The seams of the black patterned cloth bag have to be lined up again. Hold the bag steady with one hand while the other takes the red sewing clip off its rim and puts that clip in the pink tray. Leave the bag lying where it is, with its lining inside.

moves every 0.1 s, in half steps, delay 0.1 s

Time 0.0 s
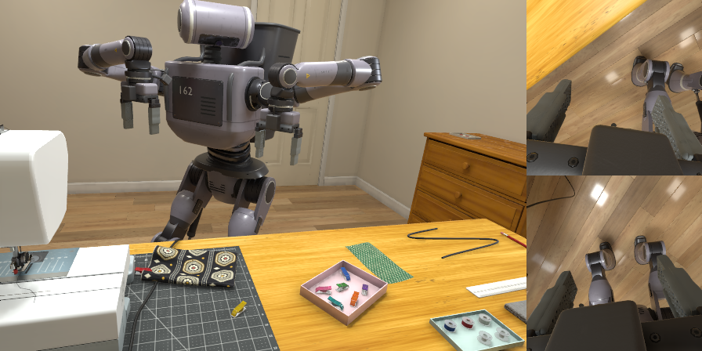C518 R416553486500600501414499550094e364507534 L513561465500600499413500550094e575502502

hold
Le504518495
Le510542490
Le509556484
Le507554485
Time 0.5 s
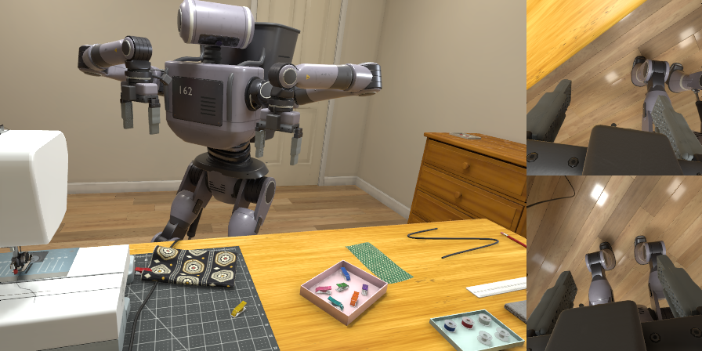C518 R416553486500600501413500550094e364507534 L513561465499600499413500550094e576506501

Le504546488
Le499536488
Le499526491
Le500524493
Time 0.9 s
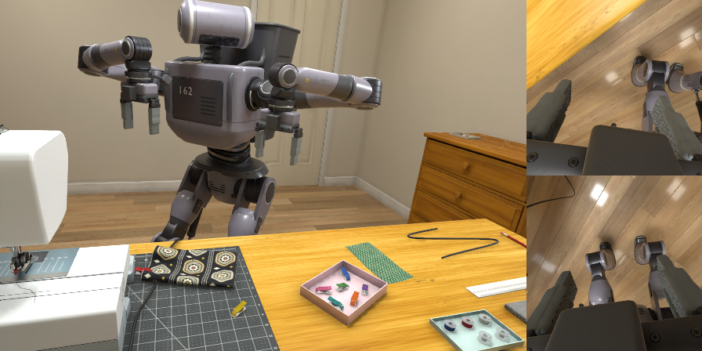C518 R416553486500600501414500550094e364507535 L513561465500600499413500550094e577517498

hold
L499500498e500516493
Le500516493
hold
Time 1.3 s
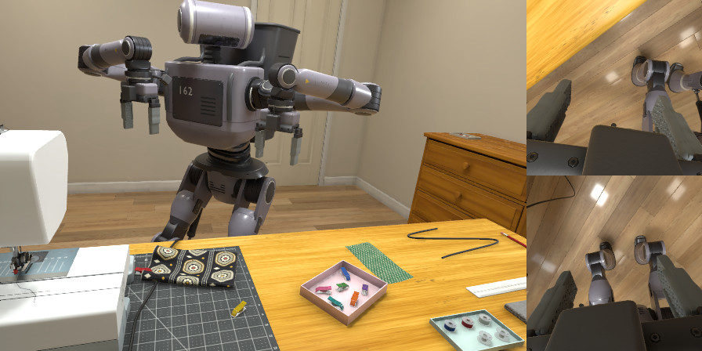C518 R416553486500600501414500550094e364507535 L513561465500600499413500549094e576519497

Le499508496
hold
Re499500498 L500498500e498512497
Le498510497
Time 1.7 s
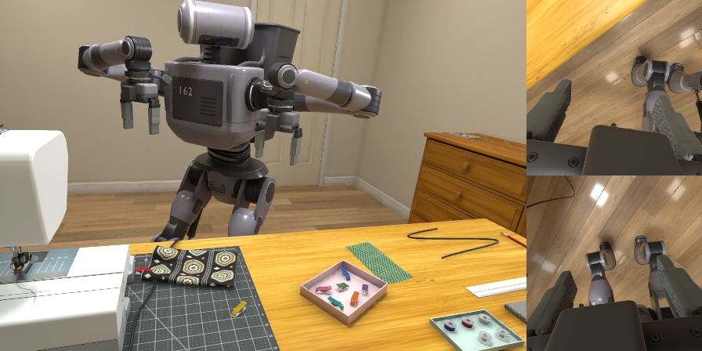C518 R416553486500600501414500550094e364507534 L513561465500600500413500549094e576522496

hold
hold
Le501506497
hold
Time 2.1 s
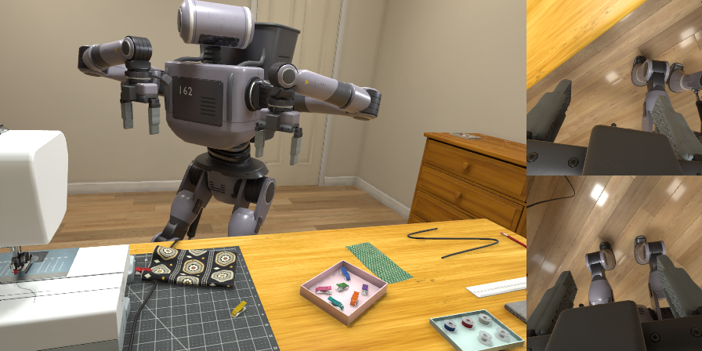C518 R416553486500600501414500550094e364508534 L513561465500600500413500549094e576523496

hold
Le502500499
Re499500498 Le498512497
Re499512496
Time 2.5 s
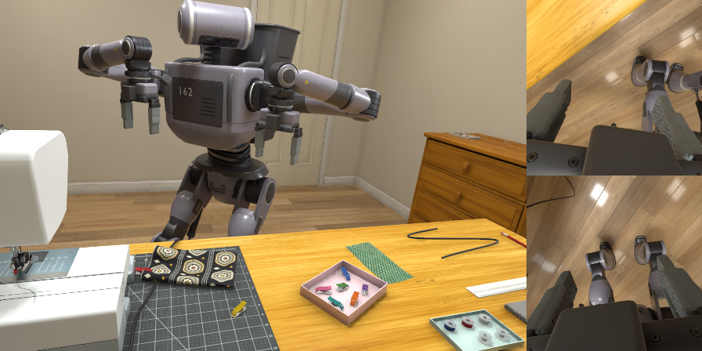C518 R416553486500600501414500550094e364508534 L513561465499600500413500549094e576524496

Re499532491
Re501542487 L500500500499500498500e499502498
Re504550488 Le500506500
R504502488493496500460e508546490 L490498490500506500460
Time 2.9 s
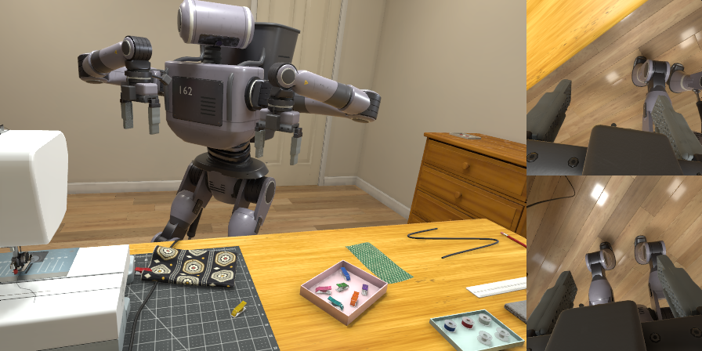C518 R416553486500600501413500550094e364516532 L513561465500600499413500549094e576525495

R512502468480488499460e507530493 L473494472500512500460
R518502453471480501460e507512495 L454490454497520499460
R521500449467478501500e505504497 L440488442496526498500e449464438
R521502449467478501500 L435488435496530498500
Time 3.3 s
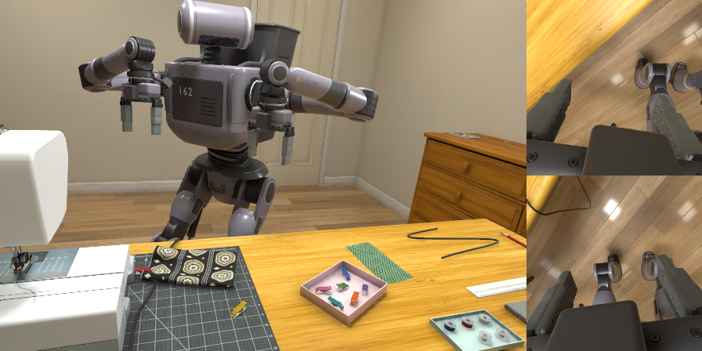C518 R420553478501598483408508538073e366520531 L504559456501600498421501561071e568521485

R521500446466478500460 L432484430494530499460
R522500448467480501460 L432488433494530499470
R523498450468480500460 L430488431494530499500
R522498451468478500460 L430488431494532499500
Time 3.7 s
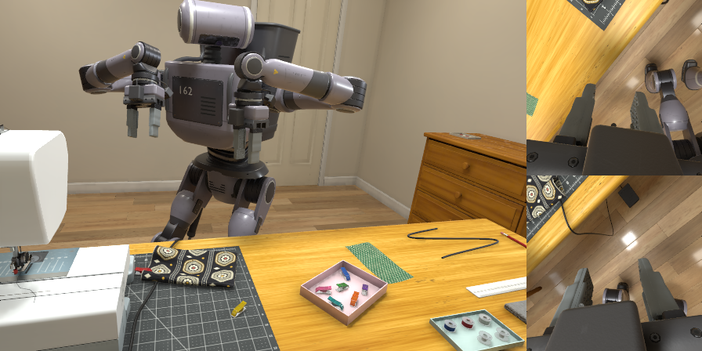C518 R425553467505592460403515521054e366522531 L490556442501600495436505577024e554515472

R521500449466478500500 L430486431494532499500e425478459
R521498449466478500470 L432486433494530499500e424478465
R522498451468478500500 L432486433494530499500e419480468
R522496451467480501500 L432486430496532498500
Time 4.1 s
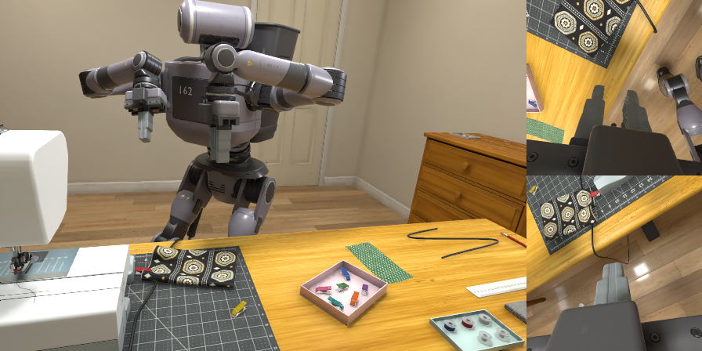C518 R429553457513581443402517503000e366525531 L477553429501600492453508588024e542511466

R525498451466480500500 L432486430496532498500
R526496453467478498500 L430486431494530499500
R523496452468478500500 L430486431494530499500
R523496452467478501500 L430488431494530499500
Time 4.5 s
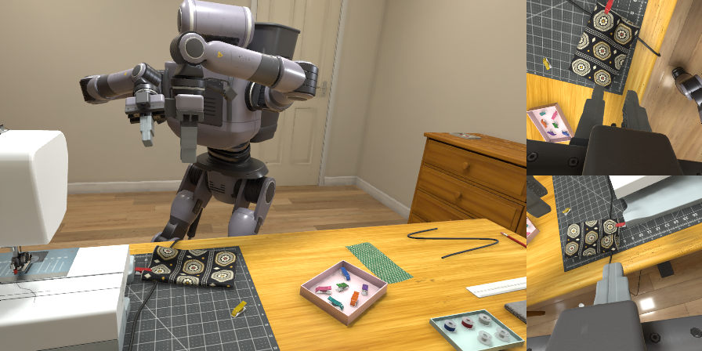C518 R434552445524563426403515481000e366531531 L460550412500599489477511597024e517508460

R524496454466478500500 L433488435494530499500
R522496455466478500500e506520498 L443488442494526499500
R522496455468480500500 L456490455497520499500
R525494456468480500500 L472494471497512499500
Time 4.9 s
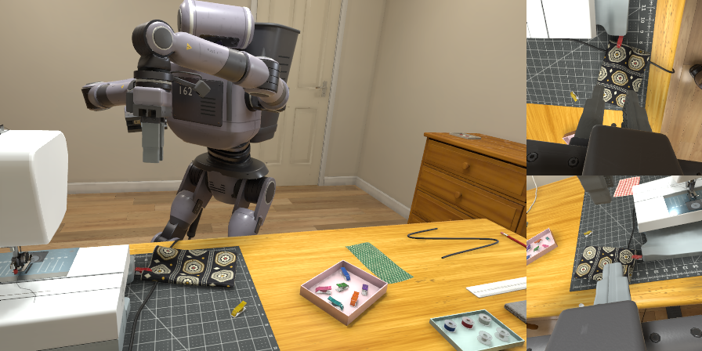C518 R439552435537544418407508463000e368535530 L448547401499599486496514599024e494508462

R526494457467478501500 L488498486
R529498448473482499500
R539500429484490499500
R545502425494496499500
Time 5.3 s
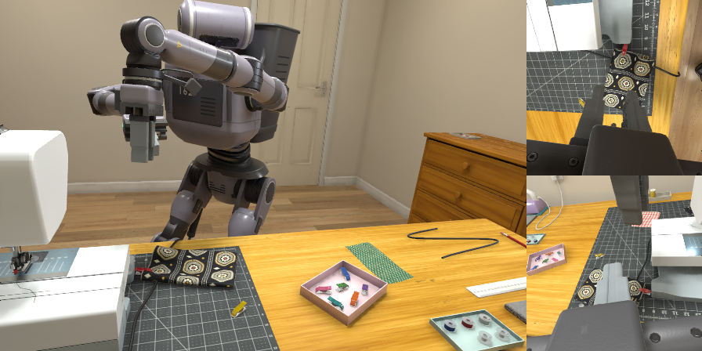C518 R446551423547528417413500451000e377537527 L446547399499599485498515599024e489508464

R539500434
R524496454
R510496479
hold
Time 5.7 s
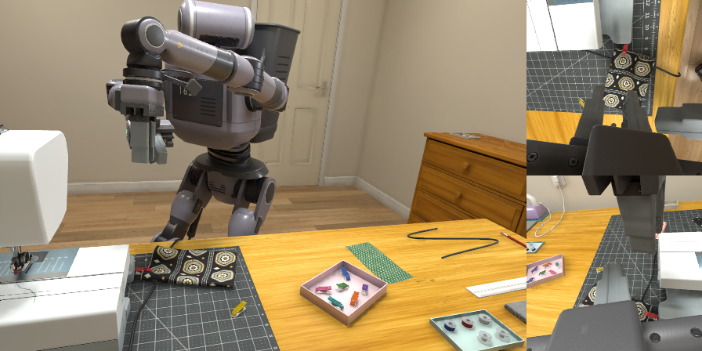C518 R452551414547528416413500451000e390531523 L447547399499599485498515599024e489508464

L498500501
R500500500500500500500
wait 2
R499502498 L500504500
R499510498e500510500 L500510500e502508499
R500522500e500522500 L502522499e500520500
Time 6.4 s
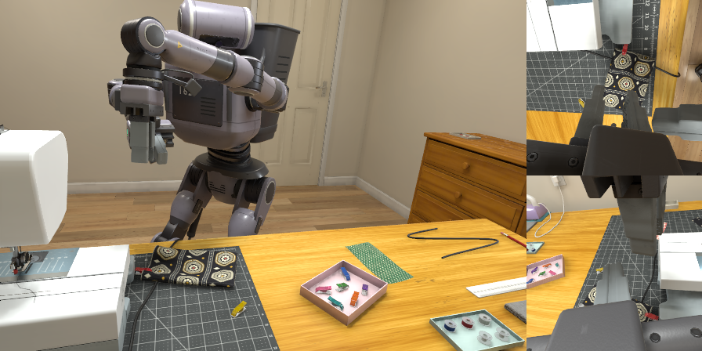C518 R452551413547528416413500451000e391531522 L447548399499599485498515599024e490509463

R500534500e500534500 L500532500e500532500
R500542500e500540500 L500542500e502540499
R500550500e500546500 L500550500e505546497
R500550500e500546500 L500550500e505546497
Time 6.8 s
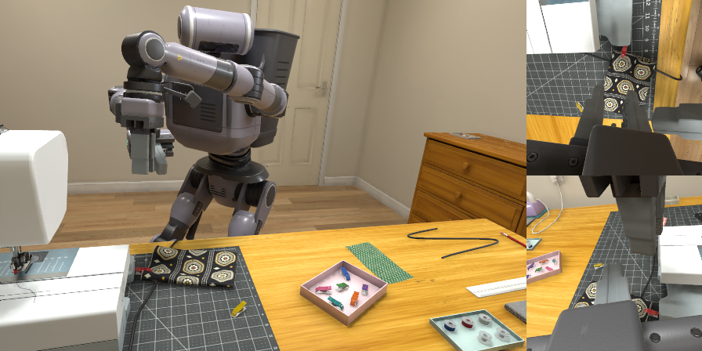C518 R452559413547528416413500451000e391540522 L447556399499599485498515599024e490517463

R500544500e500542500 L500544500e503542498
R501538502e500538500 L500538500e500538500
R500534500e500536500 L500536500e500536500
R500534500e500536500 L500536500e500536500
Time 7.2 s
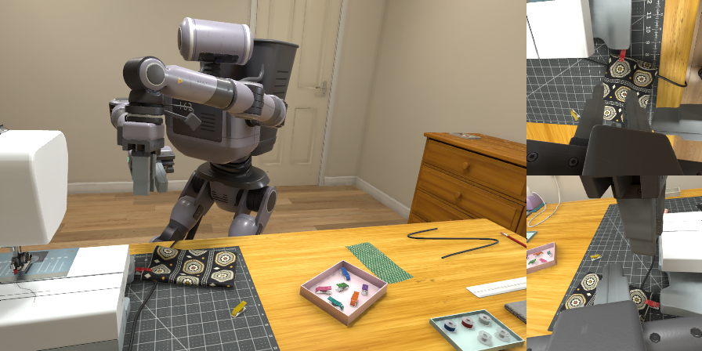C518 R452569413548528416413500451000e391548522 L447565399499599485498515599024e490526463

R500536500e500536500 L500536500e500536500
R500538500e500536500 L500536500e500536500
R500536500e500536500 L500536500e500536500
R500536500e500536500 L500536500e500536500
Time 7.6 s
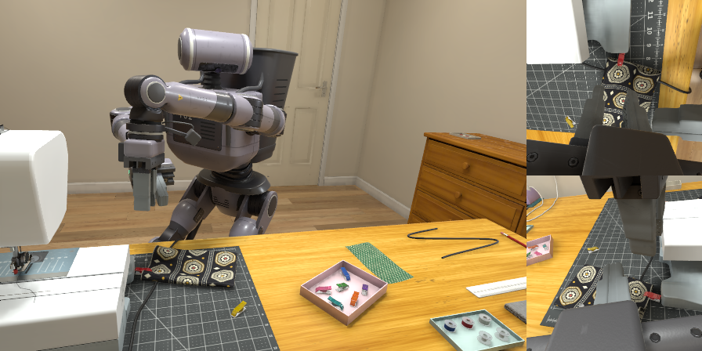C518 R452576413547528416413500451000e391556522 L446573399499599485498515599024e491534463

R500536500e500536500 L500536500e500536500
R500536500e500536500 L500534500e500534500
R500534500e500534500 L500534500e500534500
R500534500e500534500 L500532500e500534500
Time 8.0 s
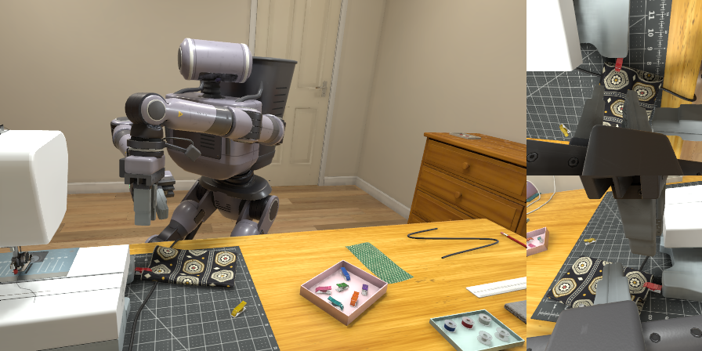C518 R452583413547528416413500451000e391562522 L446580399499599485498515599024e491539463

R500532500e500532500 L500532500e500534500
R500530500e500532500 L500530500e498532501
R500530500e500532500 L500532500e498532501
R500532500e500534500 L500532500e500532500
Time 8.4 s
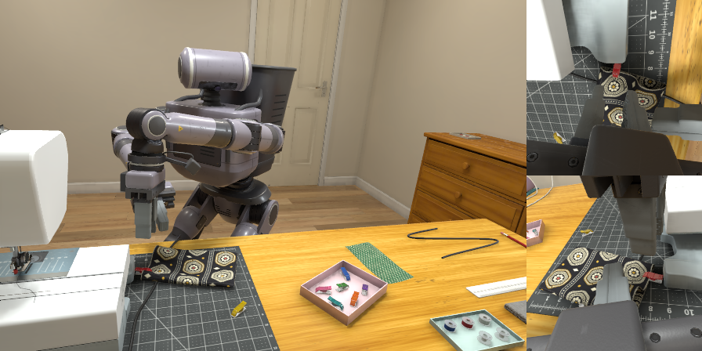C518 R452591413547528416413500451000e391571522 L447587399499599485498515599024e490548463

R500532500e500532500 L500532500e500532500
R500534500e500532500 L500534500e500532500
R500530500e500530500 L500530500e498532501
R500520500e499526498 L500520500e493526505
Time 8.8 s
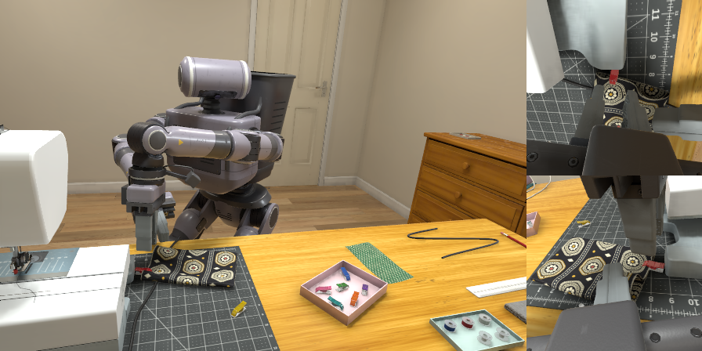C518 R452598413547528416413500451000e391577522 L447595399499599485498515599024e490555463

Le493516505
hold
hold
hold
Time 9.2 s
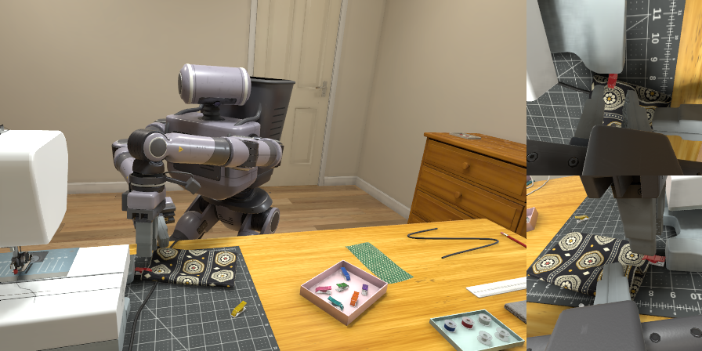C518 R452599413547528416413500451000e391579522 L447596399499599485498515599024e489557464

hold
R506510501 L499514496503500501495
R509518503 L500528493
R509522503 L499534491503500501500
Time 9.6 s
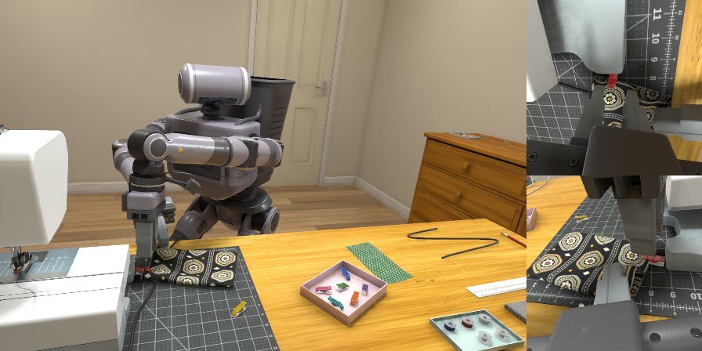C518 R452600414547528416413500451000e391580522 L447597399499599486498514599024e488558464

R507520503 L500532493503500501500
R501516502 L497528495
R500514500 L499524496
L499514498
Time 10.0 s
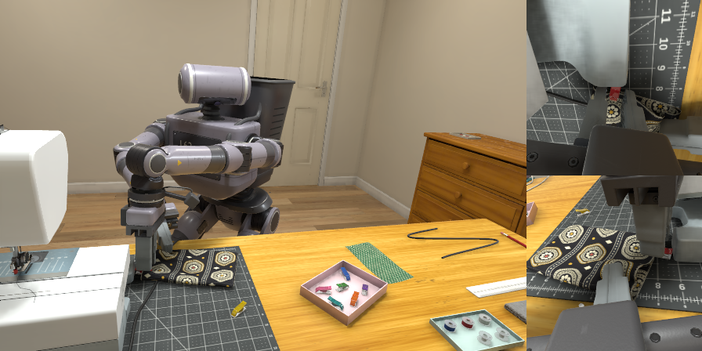C518 R454604414548527416413500451000e392582522 L446604397498599488498512599019e485561464

hold
hold
hold
L499500498500500500490
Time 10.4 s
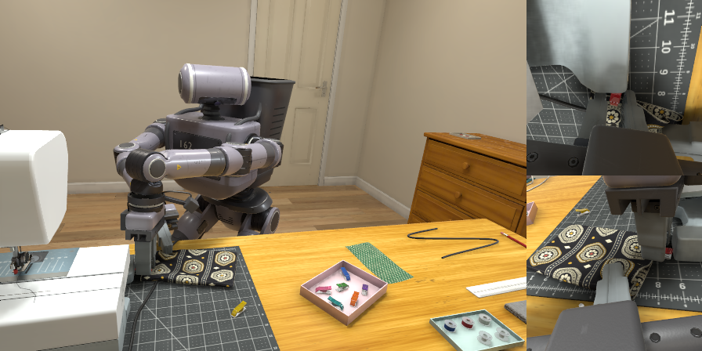C518 R454604414548527416413500450000e392583522 L446605397498599488498512599019e485562464

R500510500 L499500498500500500490
L500500500500500500490
hold
hold
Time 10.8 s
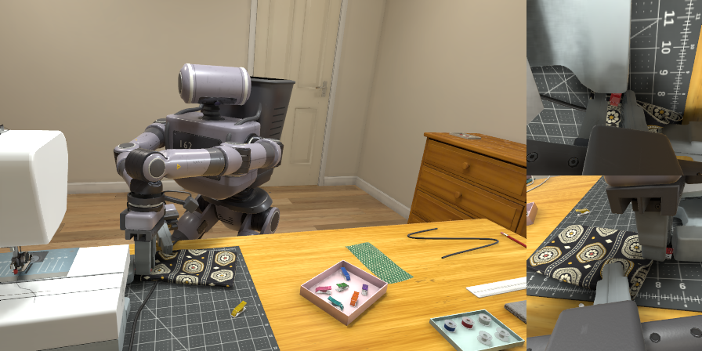C518 R454604414548526416413500450000e392583522 L446605397498599487498512599010e485562464

L500502500500500500497
hold
hold
hold
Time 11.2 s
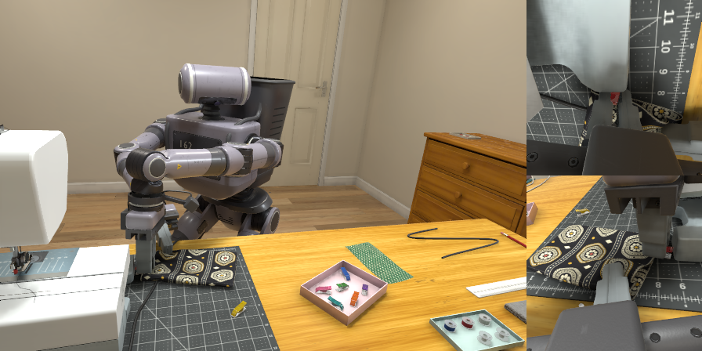C518 R454604414548526416413500450000e392583522 L446605397498599487498513599010e486562464

hold
L501504497
hold
hold
hold
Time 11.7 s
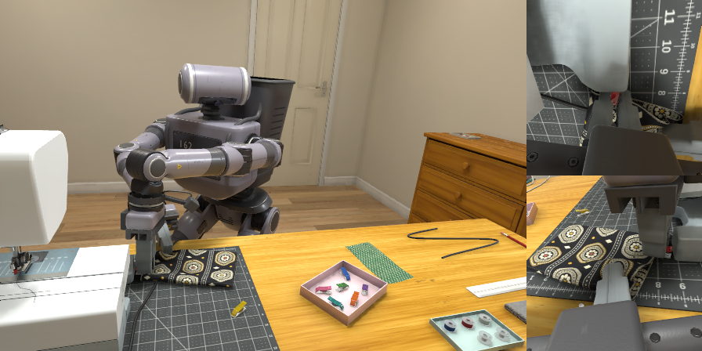C518 R454604414548526416413500450000e392583522 L446605397498599487498513599010e485562464

L501486497501500504500
R498512501 L503468498500502510500
L502454499496502515500
L497450499494502516500
L493450500494502516500
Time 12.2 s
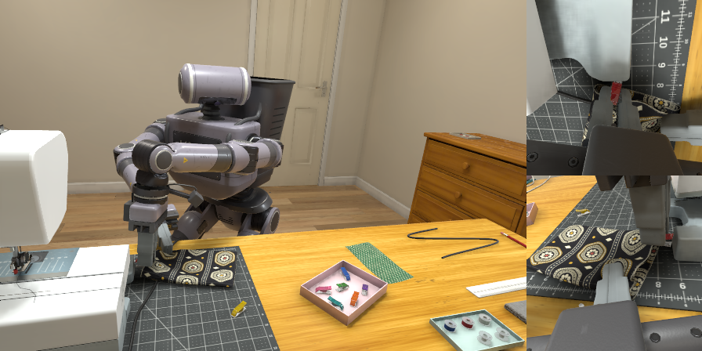C518 R454604414548526416413500450000e392583523 L447598397490598486498514599010e493559462

L492450498494504516500
L492452496494504516500e523476501
L491456494495502513500
L493472497497500509500
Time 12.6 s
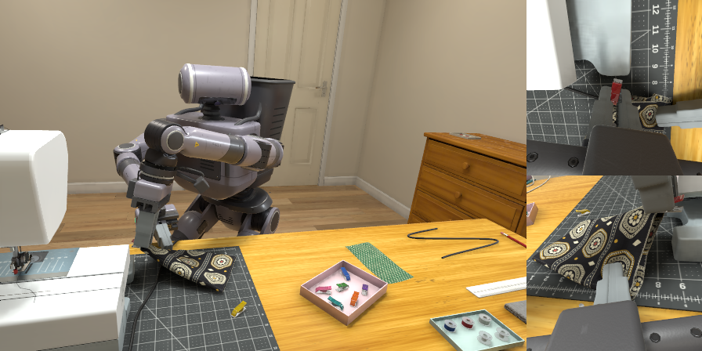C518 R454604414548526416413500450000e392583523 L445587396479596482498518598010e498554462

hold
hold
hold
hold
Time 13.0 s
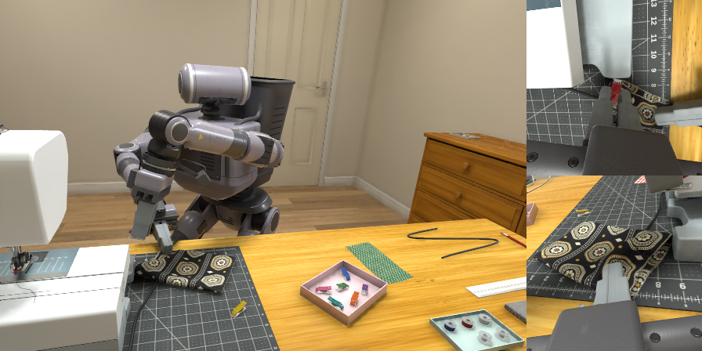C518 R454604414548526416413500450000e392583523 L444585396476595481497519598010e499554462

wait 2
L528498502499504496500
L561496507500506493500
L588494504500508493500
L596496501499510491500
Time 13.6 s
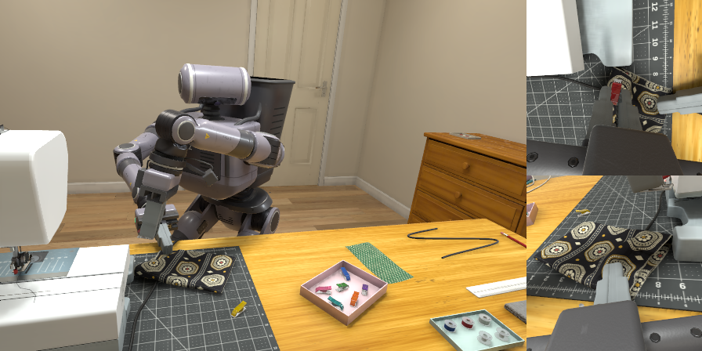C518 R454604414548526416413500450000e392583523 L453584397478596481501520598010e510554461

L603498497499510491500
L605500493499510491500
L605504490499508491500e565498509
L604504489499508491500
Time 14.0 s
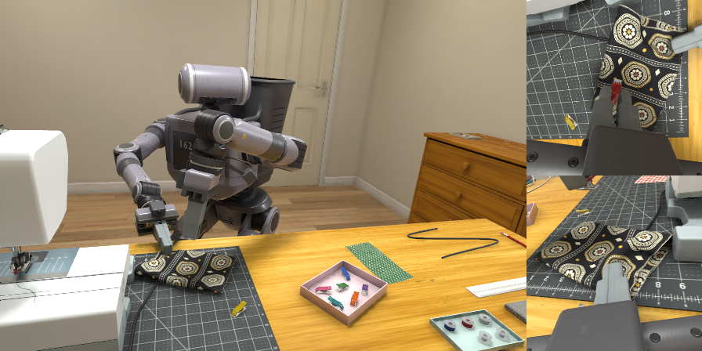C518 R454604414548526416413500450000e392583523 L475584396483597481509521597010e526555462

L605504486498510490500
L605506486498510490500
L603506487499510491500
L606504487499510491500
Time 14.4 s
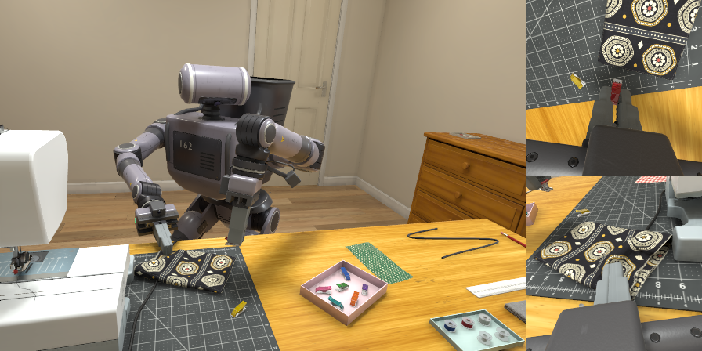C518 R454604414548526416413500450000e392583523 L497584394489597480518522596010e537556465

L603504487498508490500
L605508486498508490500
L602512482498510490500
L602516478499510491500e515498507
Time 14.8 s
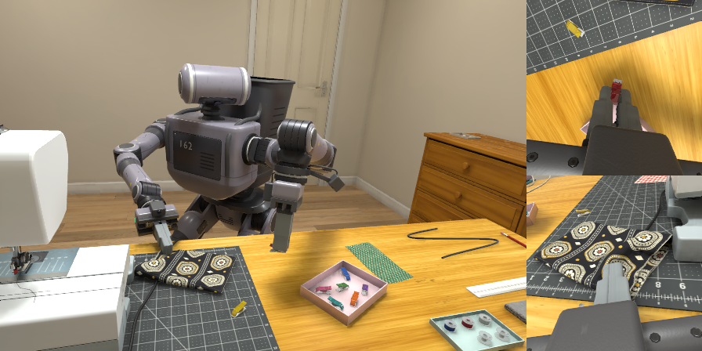C518 R454604414548526416413500450000e392583523 L520586391494598479526522594010e543558467

L594522474499508491500
L585526475499508491500
L567528478499508491500
L547522480498506494500
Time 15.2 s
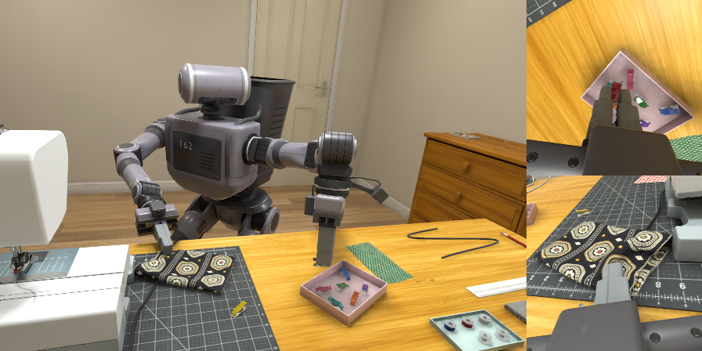C518 R454604414548526416413500450000e392583523 L537590387498598478532521592010e543558467

L524512488
hold
hold
hold
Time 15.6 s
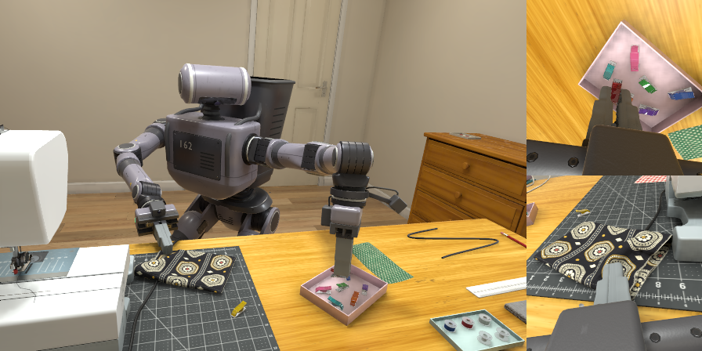C518 R454604414548526416413500450000e392583523 L544593385500597478535521591010e542559466

hold
hold
L499500498
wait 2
L499502498
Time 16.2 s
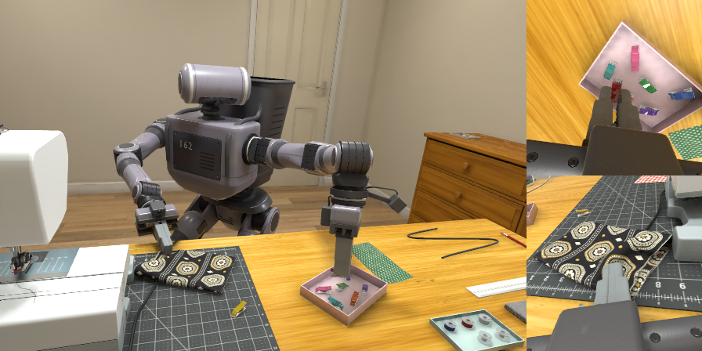C518 R454604414548526416413500450000e392583523 L544592385500597478535521591010e541559466

hold
L502504499
L507520500503500501500
L513536501504500499500
L513546501507500500500
L508548502508500502500
